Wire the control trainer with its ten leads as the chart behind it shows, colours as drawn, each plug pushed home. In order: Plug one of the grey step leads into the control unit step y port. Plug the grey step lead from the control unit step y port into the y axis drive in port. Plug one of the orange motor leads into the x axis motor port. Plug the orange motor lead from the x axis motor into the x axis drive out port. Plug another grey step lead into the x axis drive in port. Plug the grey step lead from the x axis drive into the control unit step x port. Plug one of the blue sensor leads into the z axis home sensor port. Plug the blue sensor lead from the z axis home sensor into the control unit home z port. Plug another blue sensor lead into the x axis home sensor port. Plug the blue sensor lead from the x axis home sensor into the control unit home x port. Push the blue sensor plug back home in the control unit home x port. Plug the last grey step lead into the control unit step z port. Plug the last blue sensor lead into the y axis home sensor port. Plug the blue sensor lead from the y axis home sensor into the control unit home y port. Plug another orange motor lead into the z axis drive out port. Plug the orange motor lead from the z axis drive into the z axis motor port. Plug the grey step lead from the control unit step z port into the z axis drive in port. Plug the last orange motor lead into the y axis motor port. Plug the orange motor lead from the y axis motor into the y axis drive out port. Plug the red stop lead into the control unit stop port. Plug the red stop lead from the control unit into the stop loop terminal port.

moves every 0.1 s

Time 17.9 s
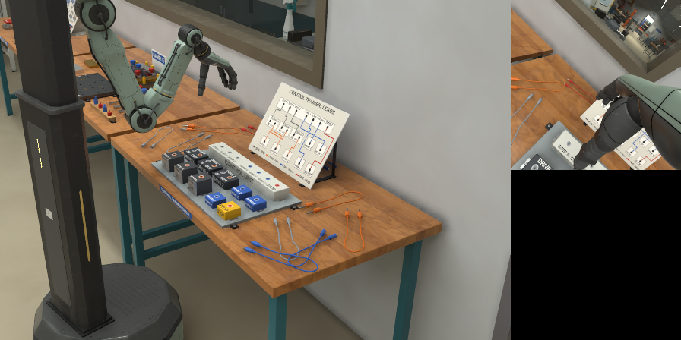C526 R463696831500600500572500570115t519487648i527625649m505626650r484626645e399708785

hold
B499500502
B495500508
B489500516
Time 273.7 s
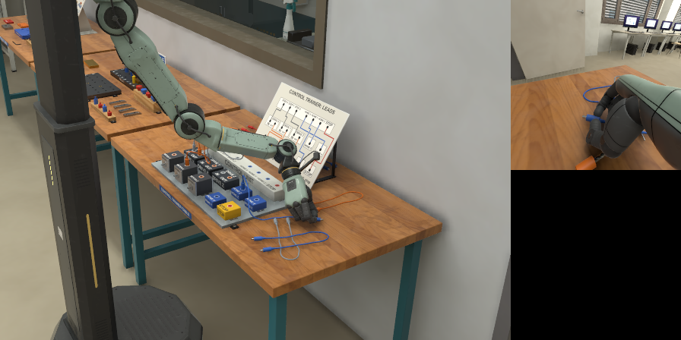C526 R553766701549585481476492403000t523541629i525567631m508553577r487551568e449692734

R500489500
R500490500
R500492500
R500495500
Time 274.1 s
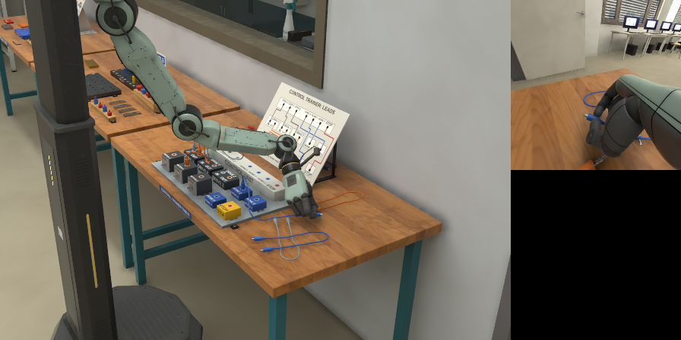C526 R553762701549585481476492403000t523541629i525567631m508554575r487552567e447693734

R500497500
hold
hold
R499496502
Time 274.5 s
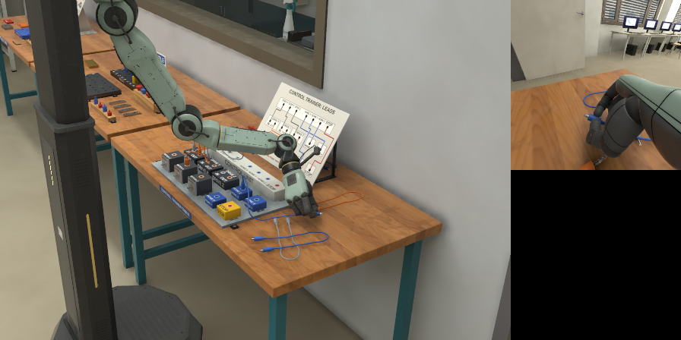C526 R553761701549585481476492403000t523542629i525567631m508554575r487552567e447693734

R496491506t501507497i501493496
R492486513
R487483519499500501500t501508497i502492496
R483482525499498502500i502491496
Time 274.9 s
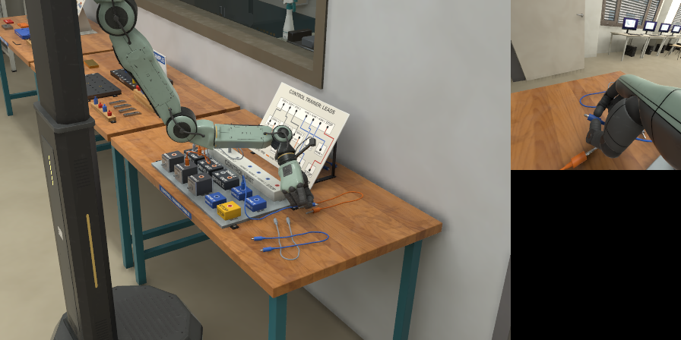C526 R548754707548585480476491403000t523542629i525567631m508554575r487552567e442695736

R481481529498497504500t501510496i502490495
R481484529496496507500t502512494i502488493
R482489527495494509500t502514493i502487492
R485492523494492511500t502515492i502486491
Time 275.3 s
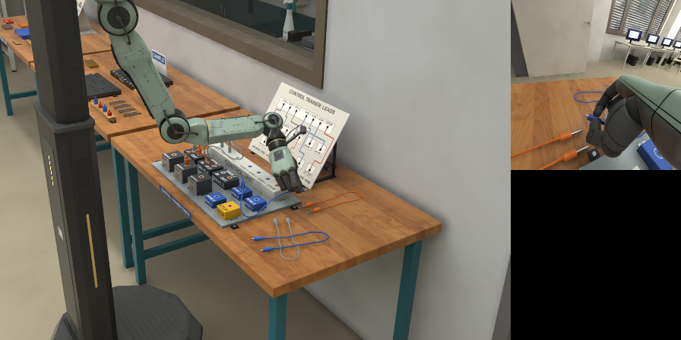C526 R540748719540589479485483403000t523542629i525566631m508554575r487552567e435698739

R488494519494490513500t502517491i502484490
R490495517494490514500
R490496516493490514500t502515492i501485491
R491496515493490513500t502513493i501487491
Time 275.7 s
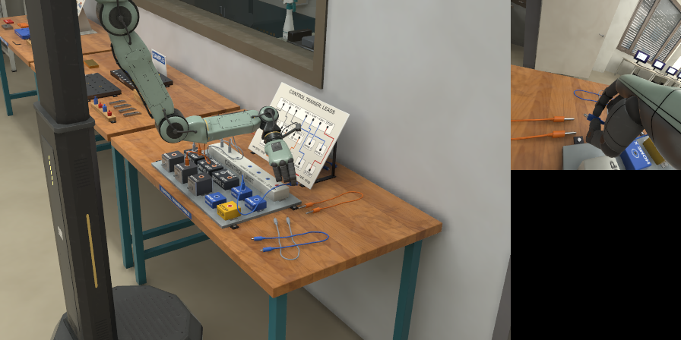C526 R534746726525593474505472404000t523542629i526566632m508554575r487552567e433698741

R491496514493491513500t501508496i500491495m500500499
R491496513493491514500t501507496i501492495
R492497514493490514500
R492497513494490513500m500500501
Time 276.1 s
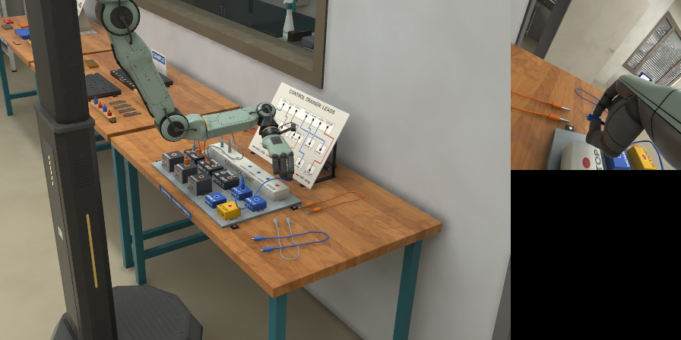C526 R530745732510594466526465410000t523542629i525566631m508554575r487552567e433698744

R493497513494490513500
R492497512493491514500
R493498512493491514500
R493498512494490513500
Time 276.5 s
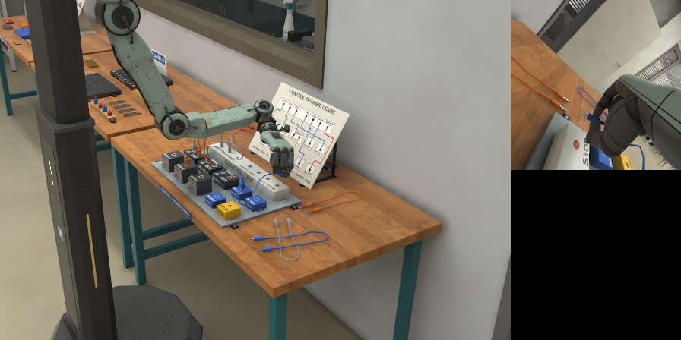C526 R526743737497590457546463419000t523541629i525566631m508554576r487552567e433698746

R493497512494490513500
R493498511493490514500
R493498511493491514500
R494498511493491513500
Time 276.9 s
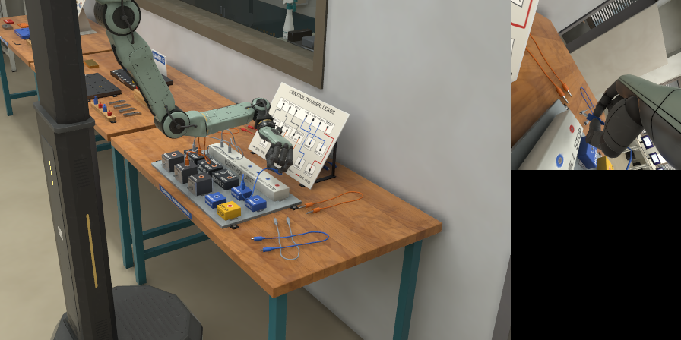C526 R522742742486583446564466431000t523541629i525566631m508554576r487552567e432698748

R494498511494490513500
R494499511494490513500
R494498510493490513500
R494498510493490513500
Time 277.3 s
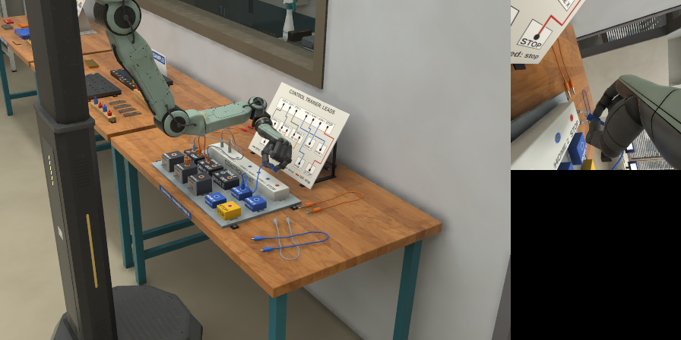C526 R519741745480575436578473444000t523541629i525566631m508554576r487552567e432697751

R494499510494491514500
R494499510494491514500
R495499510493490513500
R495500509493491513500
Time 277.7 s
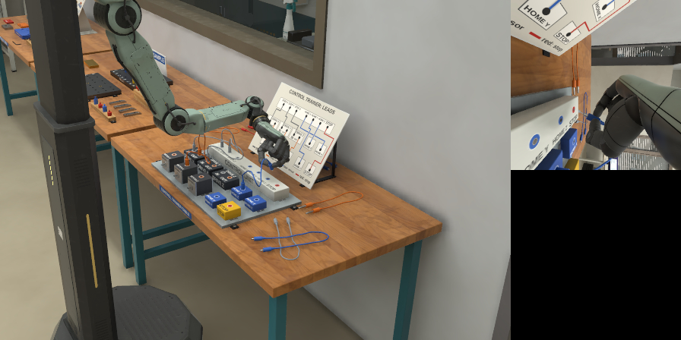C526 R516740750476561424591487461000t523541629i525566631m508554576r487552567e431697753

R495499509494491512500
R495499507495492510500
R496500505496494508500
R497500504498496506500
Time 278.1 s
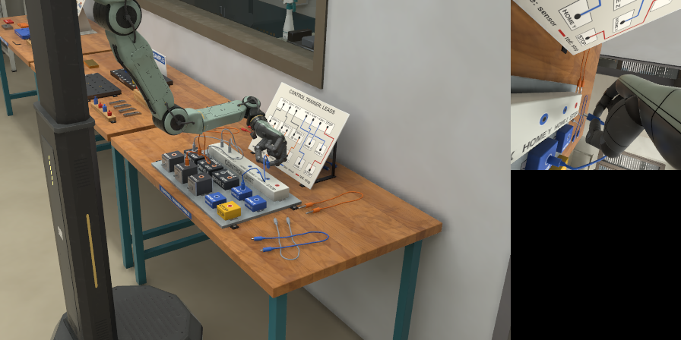C526 R514739752477551417596498472000t523541629i525566631m508554576r487552567e430697754

R499500503499498504500
R499500501499499502500
hold
hold
hold
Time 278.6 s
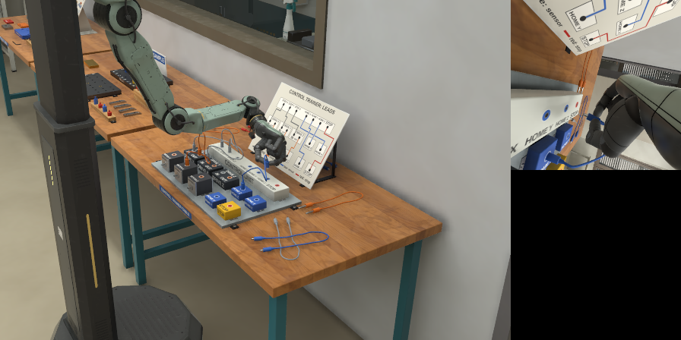C526 R514739753477550417596500473000t523541629i525566631m508554576r487552567e430697754

R501502500497500501500
R501506501494500502500
R501511502491500502500
R502514503488500503500
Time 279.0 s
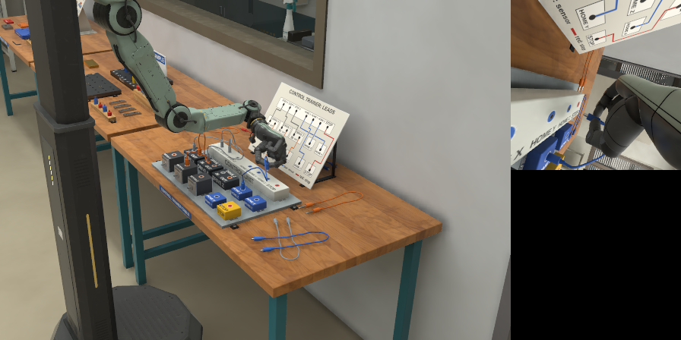C526 R514741753476544414596501473000t523541629i525566631m508554576r487552567e433695757

R501515502488500504500t502509496
R501513502490500503500t502511495i502490494
R501509501494500502500t502513494i502488493
R500505501498500501500t502514493i502487492
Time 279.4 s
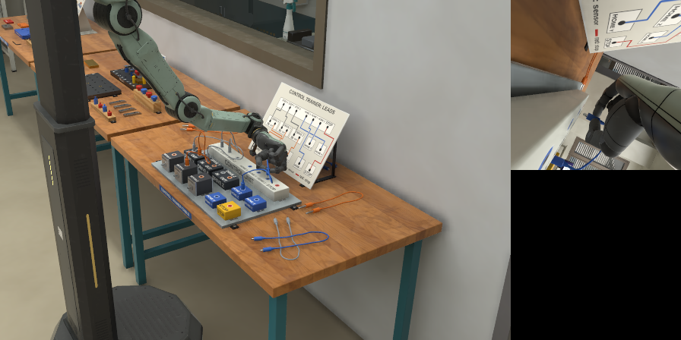C526 R515746753474527407596500473000t524542629i526566631m508554576r487552567e441689765

hold
Rt501509496i500491495m500500499
Rt501508496i499492495
hold
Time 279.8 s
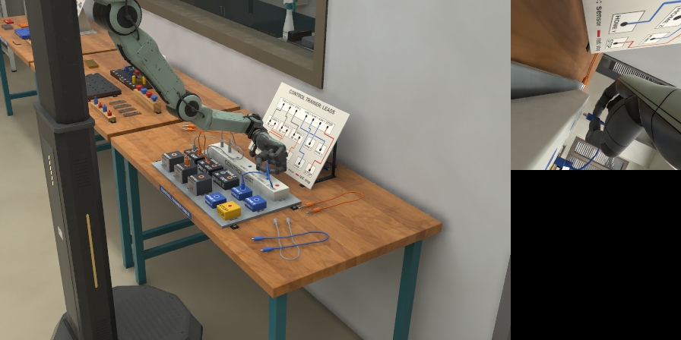C526 R515747754474527407596500473000t523542629i525566631m508554575r487552567e441689765

hold
hold
R500501499
hold
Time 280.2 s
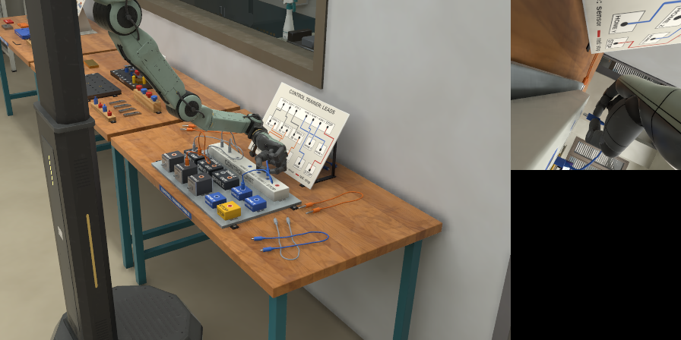C526 R515747753474527407596500473000t524542629i525566631m508554575r487552567e441689765

R500502500
R500503500
R500503500
R500503500
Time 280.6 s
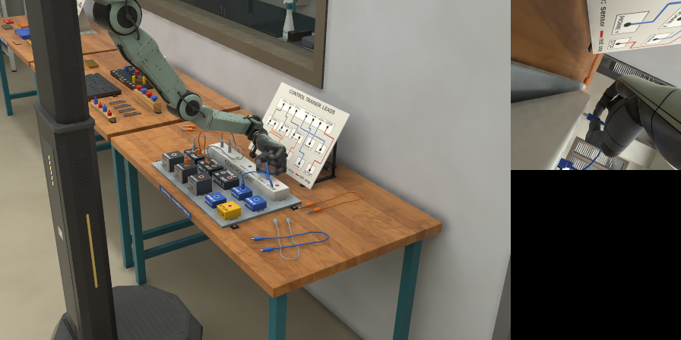C526 R515748753474527407596500473000t524542629i525566631m508554575r487552567e442688765

R500503500
hold
R500502500t502510496i501491495m500500501
Rt502511495i501490494
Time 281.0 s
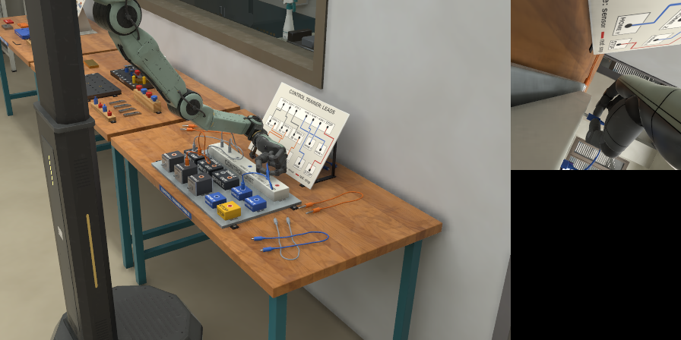C526 R515749753474527407596500473000t523542629i525566631m508554575r487552567e442688766

Rt502513494i502488493
R500501499t503514493i503487492
Rt503516492i503485491
Rt503517491i503484490
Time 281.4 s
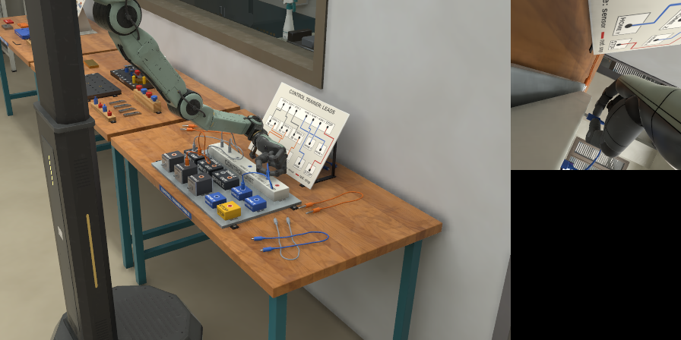C526 R515749753474527407596500473000t524542629i527566631m508554576r487552567e442688766

hold
R500502500
R500503499
R500504499
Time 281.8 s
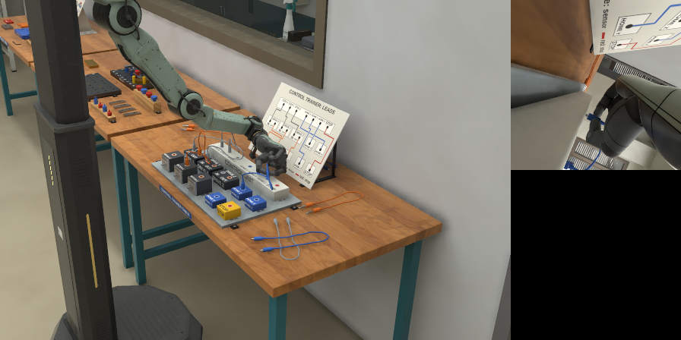C526 R515749753474527407596500473000t523542629i525566631m508554576r487552567e442688766

hold
hold
R500503499
hold
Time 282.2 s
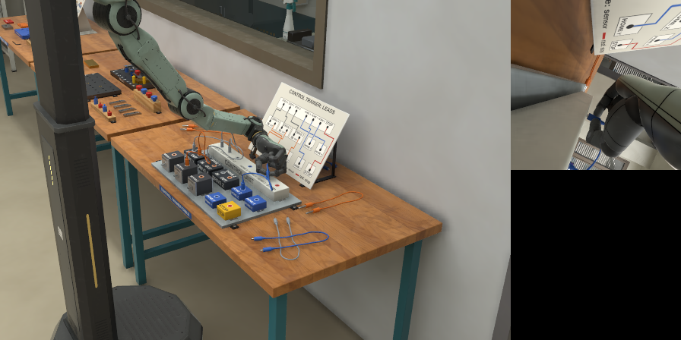C526 R515750753474527407596500473000t523542629i525566631m508554576r487552567e443687766

hold
R500502499t503515492i503486491
R500501499t501507497i501493496
R500500499t500499500i500499500
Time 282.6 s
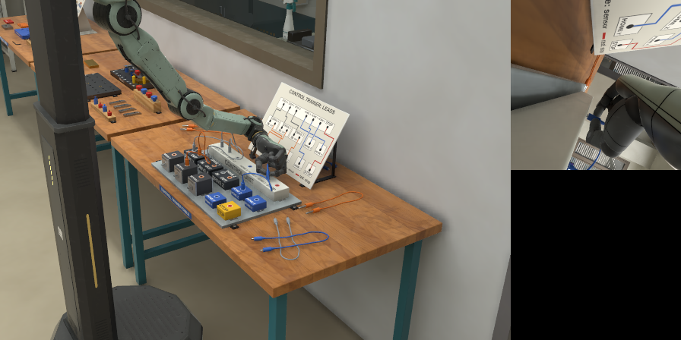C526 R515750753474527407596501473000t523542629i525566631m508554576r487552567e442688766

R500498499i500501500
R499495497t500499500
R499491496t500499500i500502500
R499490497t500498500i500502500
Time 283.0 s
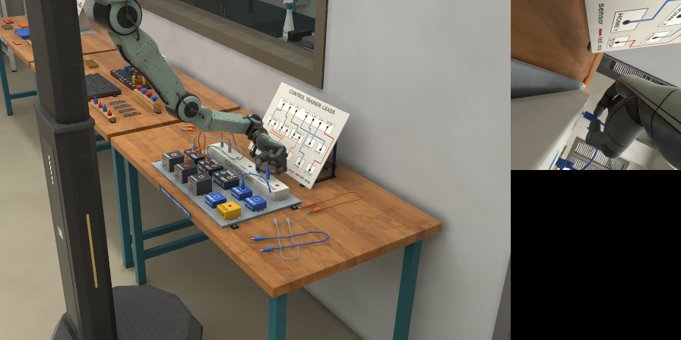C526 R515747753474527407596500473002t523540629i525568632m508554576r487552567e441689764

R498492497t500495500i499506499m500499502r500499502
R499495498t500496500i499506499m500499507r500498506
Rt499499500
Rt500502500i500501500m500500507r500499507
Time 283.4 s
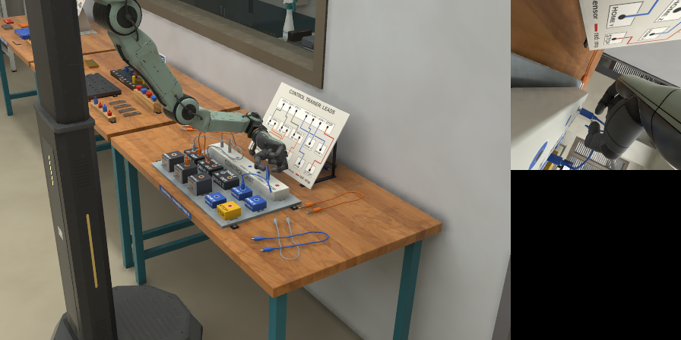C526 R514745752474527407596501473008t522537629i524575631m508553582r487550573e439691762

Rt500503500m500500507r500499506
Ri500499500m500499507r500499506
Rt500504500i501495500m500500504
Rt500504500
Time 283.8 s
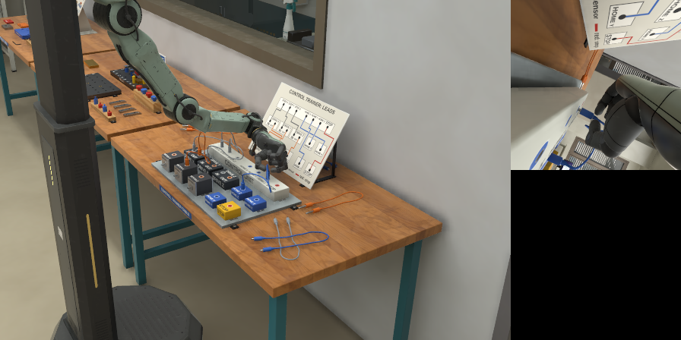C526 R514745752474527407596500473002t522541629i524572631m508552589r487549579e439691762

Ri501495500
Rt500503500i500495500
Rt500503500i500495500
Rt500504500i501495500
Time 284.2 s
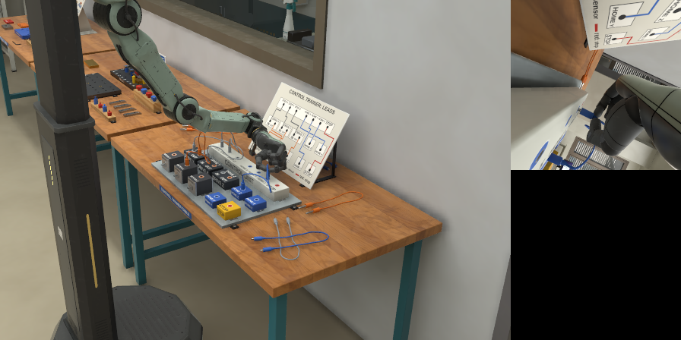C526 R514745752474527407596500473000t522544629i525566631m508553590r487549580e439691762

Rt500502499i500497499
Rt501509495i502491495m500500497r500500498
Rt502516491i503485490m500499496r500500496
Rt502518490i503483489m500500496
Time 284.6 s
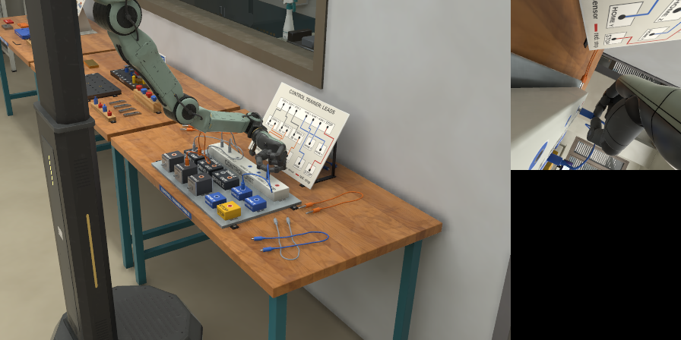C526 R514745752474527407596500473000t523546628i525564630m508552586r487549577e439691762

R500501500m500500496r500500497
R500503501m500500496r500500497
R499505501m500500496r500500497
R499507500m500500496r500500497
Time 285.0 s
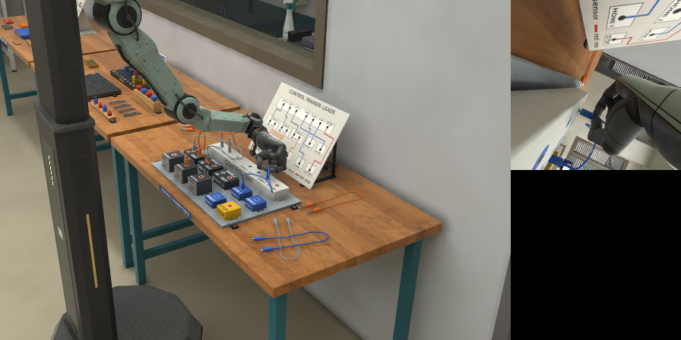C526 R514745752474527407596500473000t521547628i526564631m508553581r487549573e439690763

R499509500m500500496r500501497
R498510500
R498512500m500501497r500501497
R497513499
